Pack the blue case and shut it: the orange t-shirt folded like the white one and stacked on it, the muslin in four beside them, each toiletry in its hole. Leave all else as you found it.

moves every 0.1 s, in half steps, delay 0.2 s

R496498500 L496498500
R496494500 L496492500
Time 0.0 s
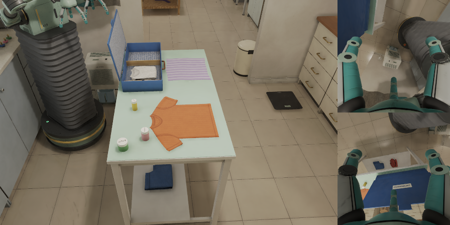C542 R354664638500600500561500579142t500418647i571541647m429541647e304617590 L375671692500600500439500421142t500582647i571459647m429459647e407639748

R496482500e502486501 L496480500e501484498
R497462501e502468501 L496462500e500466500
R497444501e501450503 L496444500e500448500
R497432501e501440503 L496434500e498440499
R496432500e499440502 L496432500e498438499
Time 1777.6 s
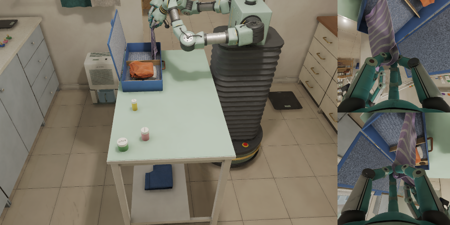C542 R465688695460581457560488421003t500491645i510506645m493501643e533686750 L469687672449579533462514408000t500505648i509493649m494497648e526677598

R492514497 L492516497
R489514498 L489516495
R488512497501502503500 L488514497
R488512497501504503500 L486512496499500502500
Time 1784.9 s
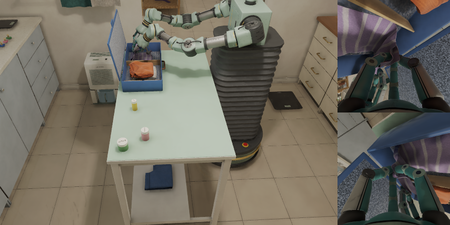C542 R435730693447581475559515420003t500491645i510507645m493501643e531703730 L437730669437573526460499409000t500505648i509492649m494497648e530693612

R519508500507494497500 L520508498500500493500
R519506500507494497500 L520506498500500493500
R519506500506494499500 L520506498500500493500
R519504500506494499500 L520504498500500493500
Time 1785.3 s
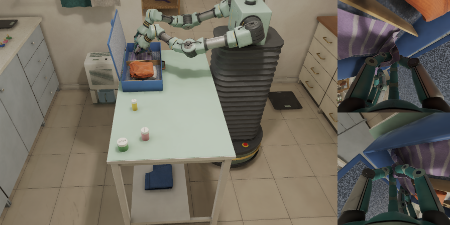C542 R438732694449582476562516423003t500491645i510507645m493501643e532704731 L439732670441576526460500409000t500505648i509492649m494497648e531694611

R519504500506496499500 L520504498500500493500
R520504498504496498500 L520504498500500493500
R520504498504496498500 L520502498500500493500
R520504498504496498500 L518502497
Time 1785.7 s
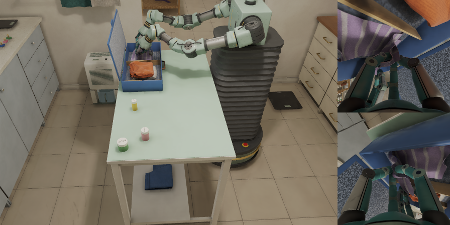C542 R441734694450584477564518426003t500491645i510507645m493501643e533705732 L442734670444578526460501409000t500505648i509492649m494497648e531695611

R519502500506496499500 L517502499499500494500
R516502501506496499500 L517502499499500494500
R516500501504496498500 L517500499
R514500500504496498500e500504493 L517500499500500496500
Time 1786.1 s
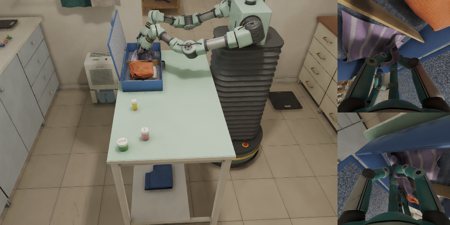C542 R443735694452585478566519427003t500491645i510507645m493501643e534707733 L445735670446580526460503409000t500505648i509492649m494497648e531696610

R514500500 L515500498500500496500
R511500497503498499500
hold
R506496499
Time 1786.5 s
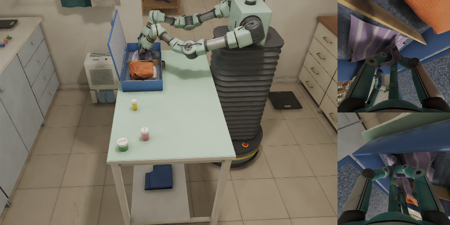C542 R445736694453586479568520429003t500491645i510507645m493501643e534708733 L447736670449582526460503409000t500505648i509492649m494497648e531696610

hold
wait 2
R507498500 L509498496
R510500499501498498500 L514500497499500497500
R514504500 L517504496499498494500
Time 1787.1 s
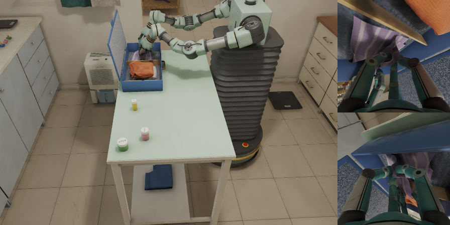C542 R446736694453586479568520430003t500491645i510507645m493501643e535708733 L447736670449582526460504409000t500505648i509492649m494497648e531696610

R519506500503496499500 L518504497499498494500
R522506499504496498500 L522504499500498493500
R524506499506496499500 L524506499500500493500
R524506499504496498500 L524506499498500492500
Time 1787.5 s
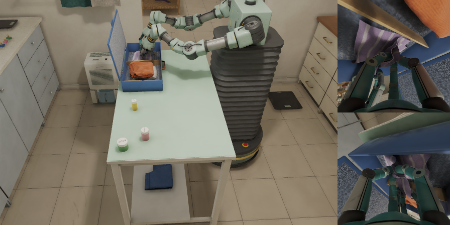C542 R448737694454586479569520431003t500491645i510507645m493501643e535709734 L449737670451584525460504408000t500505648i509492649m494497648e532697610

R526508500504496498500 L525508497498500492500
R526510500504496498500 L527508498498500492500
R528510501505496496500 L529510499499500490500
R526508500 L527508498499500490500i486510491
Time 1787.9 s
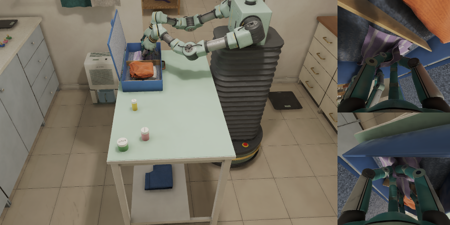C542 R452739694456587480571521433003t500491645i510507645m493501643e537710736 L453738670455586524461505408000t500505648i509492649m494497648e532698610

R526506500503498495500 L525508497
R524506499503498495500 L524506499500500493500
R522506499503498495500 L523506498499500494500
R520504498 L520502498499500494500
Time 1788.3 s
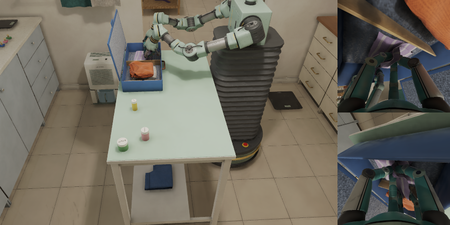C542 R456741694458589481573520434003t500491645i510507645m493501643e538712737 L457740670459588524461507408000t500505648i509492649m494497648e533699609

R517502499502500497500 L518502497499500494500
hold
R507498500
hold
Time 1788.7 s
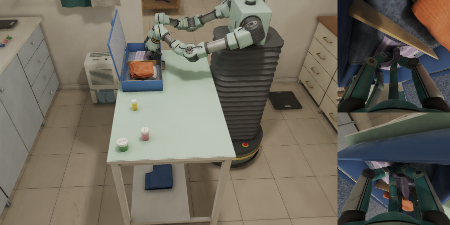C542 R458742694460590482574520435003t500491645i510507645m493501643e539713738 L460742670462589523461508408000t500505648i509492649m494497648e533701609

hold
R503492499 L502494497
R501490498 L502490497502500501500
R500486500499500502500 L501486498
R500484500 L499484497501500503500
R498484499497502501500 L499484497501500503500
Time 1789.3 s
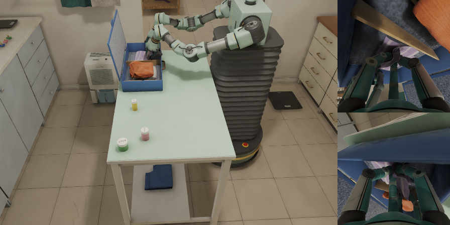C542 R459742694461590482574519435003t500491645i510507645m493501643e539712738 L460742670462590523461508408000t500505648i509492649m494497648e533701609

R498482499 L499482497
R498484499499502502500 L499482497501500503500
R498482499499502502500 L498482496501500503500
R497482498 L498482496501500503500
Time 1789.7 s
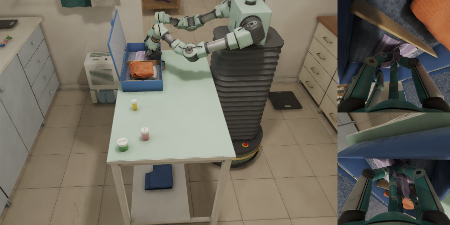C542 R458740694460590481573519434003t500491645i510507645m493501643e539712739 L459740670461589524461508408000t500505648i509492649m494497648e533700608

R497480498499502502500 L498482496502500504500
R495480497498502503500 L497480498
R494480499 L495482497
R494480499496502502500 L495480497501500503500
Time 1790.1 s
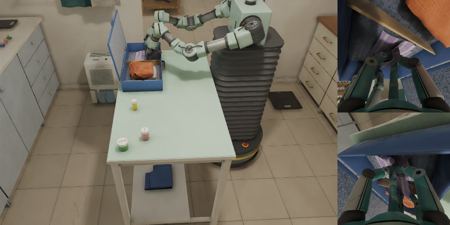C542 R457737694459589481572519434003t500491645i510507645m493501643e538710738 L458737670460588524461508408000t500505648i509492649m494497648e532699608

R494480499 L495480497501500503500
R494480499497502501500 L494480499501500506500
R492480497499502502500 L492480497
R492480497498502503500 L492480497501500506500
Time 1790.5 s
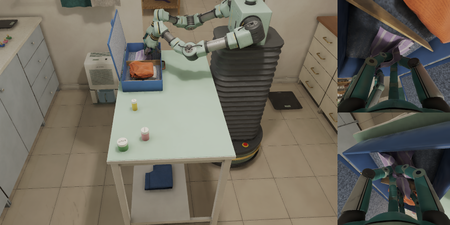C542 R456735694458588480571519433003t500491645i510507645m493501643e537709738 L457735670459588525461508408000t500505648i509492649m494497648e532698608

R490480496496504502500 L490480496
R489480498495504504500 L490480496501500506500
R487478499493506503500 L490480496502500508500
R487478499493506503500 L488478497501500510500
